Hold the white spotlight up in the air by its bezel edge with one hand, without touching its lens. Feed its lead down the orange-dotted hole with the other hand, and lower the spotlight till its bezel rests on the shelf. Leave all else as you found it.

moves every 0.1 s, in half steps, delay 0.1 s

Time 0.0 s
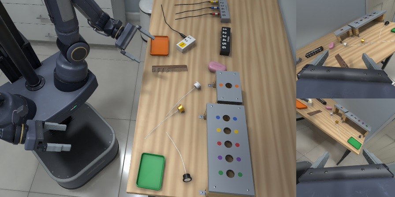C558 R433700336585551514539457419110e330617348 L501705441584538462448538423110e424612446

hold
L502500502500498502500
L508502501498496504500
R498498500 L520504503497490508500
L532508506495482514500
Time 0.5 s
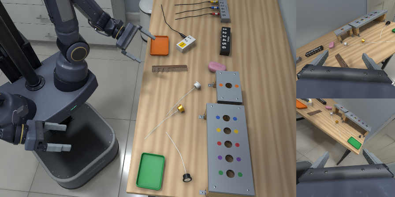C558 R434700336585551514540457419110e330617348 L503706441584540465450535421110e424612446

L543508507493476519500
L548510505491472521500
L552512504490470523500
L550512504490470525500
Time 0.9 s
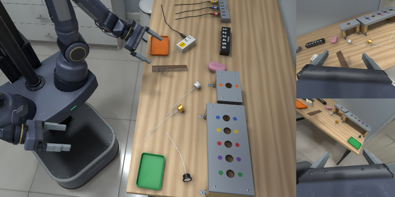C558 R433700336585551514539457419110e330617348 L513708442583551478462524411110e424612448

L550512503490468525500
L548512499492468525500
L544510495492472523500
L536508495491478519500
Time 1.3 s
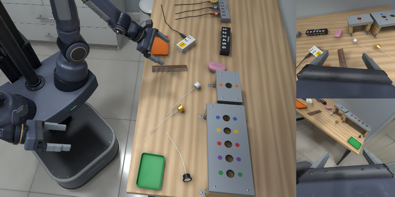C558 R433700336585551514539457419110e330617348 L524711442576564491479512403110e430613449

L532506496493480515500
L522504496495484512500
L510502497
L502500498e505500484
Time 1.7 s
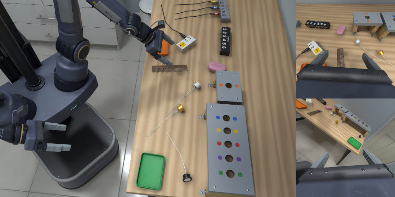C558 R434700336585551514539457419110e330617348 L529712441571570497489507401110e435613444

Le503500482
hold
Le501500484
hold
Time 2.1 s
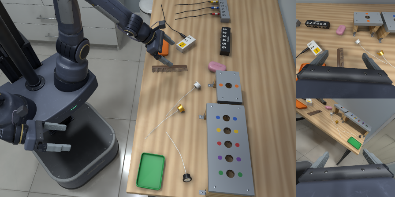C558 R433700336585551514539457419110e330617348 L529712441571570497488507401110e435613441

Le502500476
Le502500468
Le503502460
L500498500500500500460e503504456
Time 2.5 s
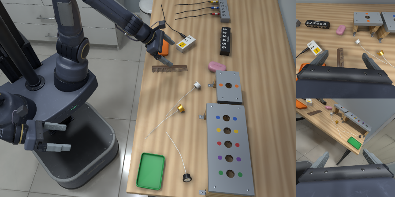C558 R433700336585551514539457419110e330617348 L529712441571570497488507401110e435613435

L512502497496492506460
L532506492493480517460
R500498504 L543508487489472521500
L543512485490470525500e584560675
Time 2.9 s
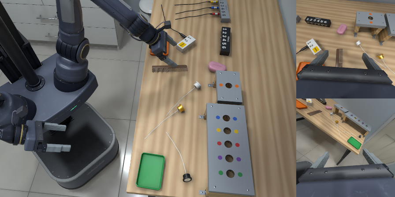C558 R433700336585551514540456419110e330617348 L534714439564577501499502400097e442616456

L543508483492468525460e593574632
L539510477492470525473
L538510473490470525500
L538508473490470525500
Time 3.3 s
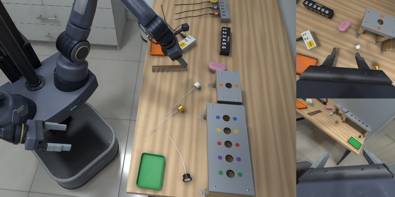C558 R434700336585551514540457419110e330617348 L543716434548587508522497402056e461631476

L538508471492470525500
L536508469492470523500
L538506467492470523500
L536506469492470523500
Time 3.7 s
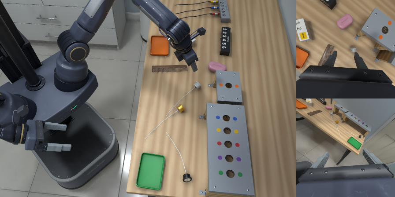C558 R434700336585551514539457419110e330617348 L552718428530595511543497410056e478643473

L536518469490470523500
L536536471491472521500
L529556480493480517500
L519568491497488510500
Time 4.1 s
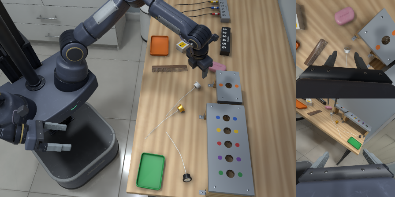C558 R434700336585551514539457419110e330617348 L559725422513599509560500420056e492656466

L510560499
L504542502e512528505
L498520502
hold
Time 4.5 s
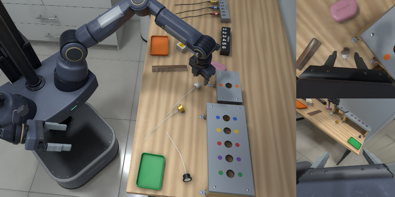C558 R434700336585551514539457419110e330617348 L561735422511599509562500421056e495662465

L498500500
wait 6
L496496500
L496494500
hold
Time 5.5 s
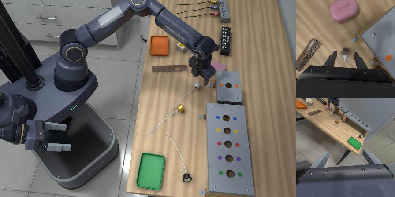C558 R434700336585551514540457419110e330617348 L561735422511599509562500421056e495662466

hold
hold
L498508502
L498516502
L500526502
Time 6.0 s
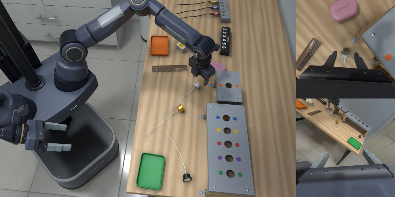C558 R434700336585551514540457419110e330617348 L561736422511599509562500421056e495663466

L500530502
L500528502
L500522502
L500512500
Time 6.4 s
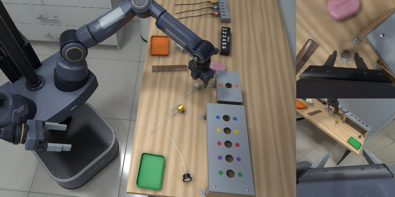C558 R434700336585551514540457419110e330617348 L561742422511599509562500421056e496666466

hold
hold
L496498500500500500494
hold
hold
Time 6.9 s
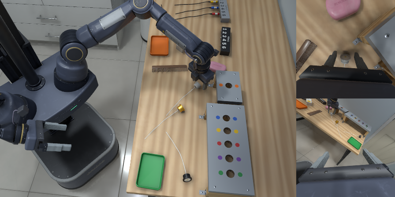C558 R434700336585551514540457419110e330617348 L561744422511599509562500421056e497666466

hold
L498496500500500500494
hold
L498498500500500500494
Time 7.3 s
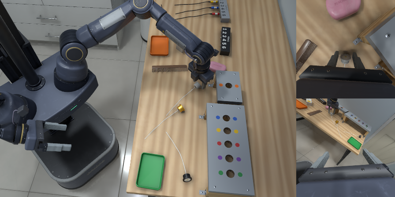C558 R434700336585551514540457419110e330617348 L561744422511599509562500421044e497666466

hold
L498498500500500500494
hold
L498498500500500500494
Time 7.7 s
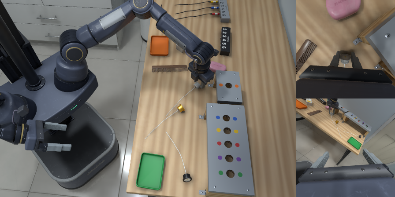C558 R434700336585551514540457419110e330617348 L561744422510599509562500421034e497666466

hold
L498498500500500500494
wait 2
L498490500500504496500
L498482500500506494500
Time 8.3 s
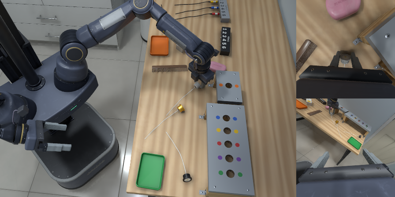C558 R434700336585551514540457419110e330617348 L561743422511599509561500421034e496666466

R508498499 L498466500497512486500
R522498500500498500500 L500452498497518480500
R546498503498496502500 L502442498496522476500
R568496501498494504500 L506436496494524474500
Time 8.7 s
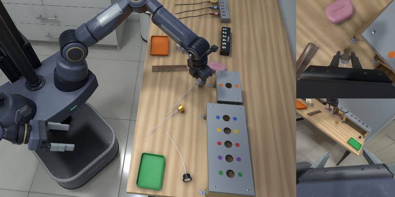C558 R439700336584552515541456420110e334617345 L562735422524597505551491414034e491658470

R590494504498494502500 L512434493494526472500
R601494507500494502500 L516434493494528470500
R607492511500494502500 L518434493494528470500e466474526
R607490513500494500500 L518434493494528470500e468478526
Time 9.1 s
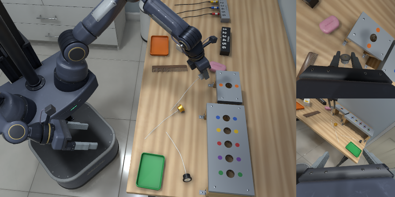C558 R460699338582554519546457422110e351619337 L565721421544590494530479407034e483650476

R605490517500496498500 L517434491496526470500e470480524
R606490521502496498500 L515432491496526470500
R606488527502498496500 L515432491494526470500
R602488531504500494500 L515434491494528472500
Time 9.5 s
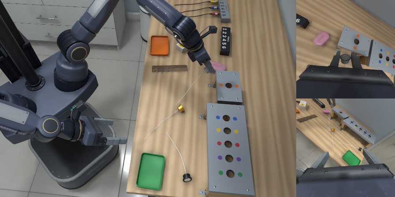C558 R482697342582553522548458423110e369622335 L569708419559578481507472404034e477646481

R605488537505500492500 L515430491494528470500
R601488541507502491460 L513434491494526472500
R600486547509502489460 L513432491494526470500
R598486553509504489460 L513432489494528470500
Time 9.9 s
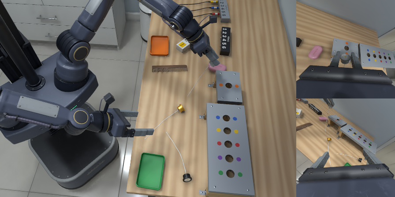C558 R505696351585547524545459421108e387629336 L573694417569564466481470407034e472647486

R592488554511506487460 L513434489496526470500
R590488560513506487460 L511434489496526470500
R580492555515506487467 L509438491494524474500
R568492553513506489500 L508448493494520478500
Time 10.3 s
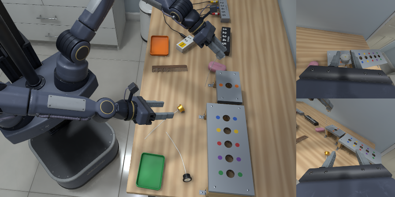C558 R524694364589538525540463416050e401640334 L576681415572548451459473413034e472654493

R561494546513506489500 L509450491496520478500
R566492558517508485500 L513448487496522476500
R577496567523510482500 L519446487494526472500
R579500573529512480500 L527452484494528470500
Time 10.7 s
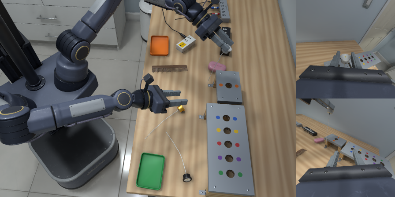C558 R538694375593527524532471410046e414665327 L579671412570535438441479422034e477667496

R574506581531512480500 L535456482494528470500
R568510577531514480500 L541464477494526470500
R561512576531514480500 L544470477496526470500
R553516570529512482500 L545476479496524472500
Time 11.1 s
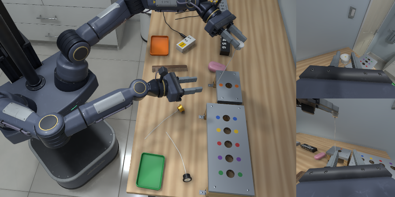C558 R553696392598510519520488403046e428692341 L588663408562518424424490436034e490685489

R540514557525510484500 L537482479496520476500
R525508542517506489500 L525486484497514482500
R512506525509504491500 L513490491497508490500
R503500512
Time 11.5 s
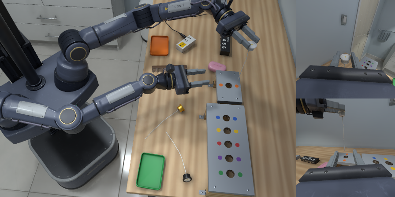C558 R560699400599501515515499401046e432704357 L594661405555509417416499445034e497691478

R498500506502500498500 L498496498500500498500
hold
hold
hold
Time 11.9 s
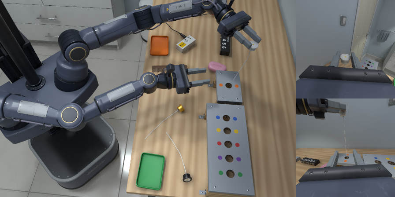C558 R560700401599500514514500401046e432705358 L595661405555508417416500445034e497692478

R496496500
R494494500
R492494501
hold
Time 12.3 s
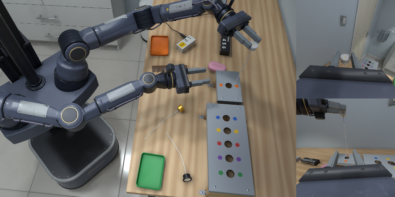C558 R560699401599500515515500401046e432705358 L595661405555508417416499445034e497692478

hold
hold
hold
L496498500
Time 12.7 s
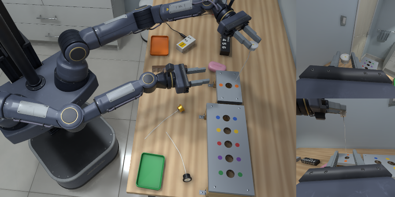C558 R560699401599500515515500401046e432705357 L595661405555508417416499445034e497692478

hold
hold
hold
hold
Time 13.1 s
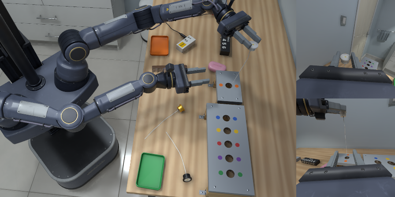C558 R560699401599500515515500401046e432705357 L595661405555508417416499445034e497692478

hold
hold
hold
hold
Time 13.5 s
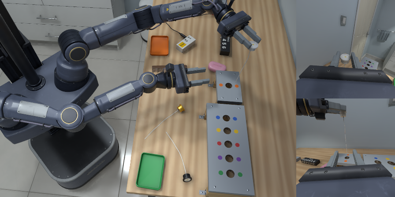C558 R560699401599500515515500401046e432705357 L595661405555508417416499445034e497692478

hold
hold
hold
hold
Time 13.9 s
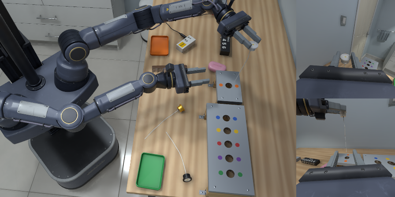C558 R560699401599500515515500401046e432705357 L595661405555508417416499445034e497692478

hold
R504496500500500500484 L502506502
R510496501 L506514502
R518498503 L496522500502504496500
R522498504 L478524496503508490500
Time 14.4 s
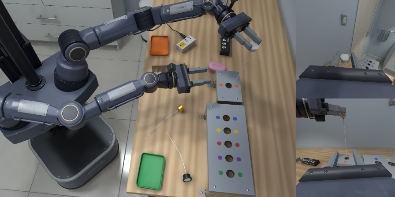C558 R563699401599500515515500401046e432704362 L595664405554508416416501446034e497694478

R520498503 L455518493505510486500
R512498503 L441512492507514481500
R504498500 L433508491507516479500
R498498500 L433510489507516479500
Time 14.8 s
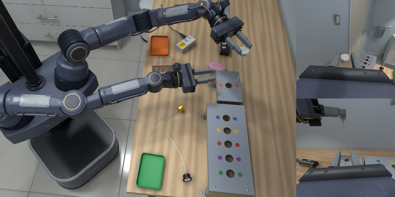C558 R567699402599500515515500401030e433701371 L585668403547506412412513454034e494701483

L433516489507516481500
L437518490507516481500
L439522490507516481500
L439526490507516481500
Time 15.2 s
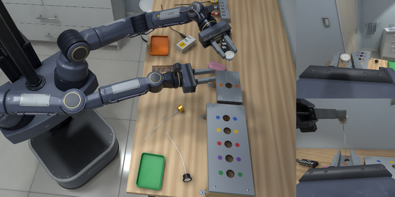C558 R567700402599500515515500401030e433701371 L572672401538504408411528464034e490709488

L441530492507516481500
L443532492507516479500
L447534494507516481500
L451534493507516481500
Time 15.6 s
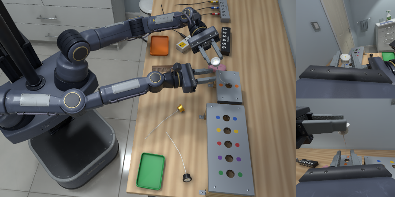C558 R567700402599500515515500401030e433701371 L561679400528504404412541476034e487717489

L464526495505512486500
L474518496503508490500
hold
hold
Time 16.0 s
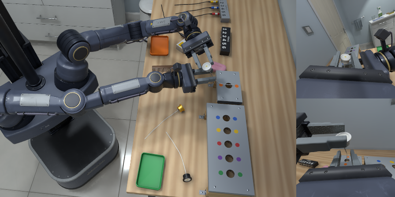C558 R567700402599500515515500401030e433701371 L556684399523505403414549482034e485722490

hold
L496498500
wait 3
R496498500500500500497
hold
hold
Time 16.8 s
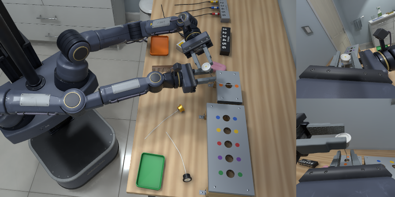C558 R567700402599500515515500401027e433701371 L556684399523505403414548483034e485722490

R494496500500500500497
hold
R496496498500500500497
R496498498
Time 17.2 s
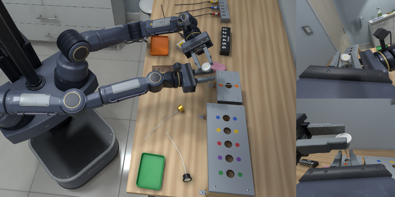C558 R567700402599500514514500401021e433701371 L556684399523505403414548483034e485722490

R496498500500500500497
hold
R494496500500500500497
hold
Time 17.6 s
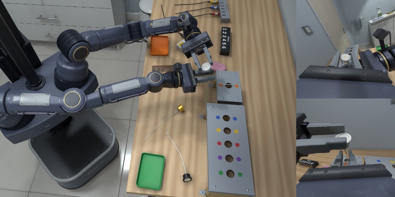C558 R567700402599500515515500401015e433701371 L556684399523505403414548483034e485722490

R496498498500500498497
hold
R496498500500500500497
R494496500
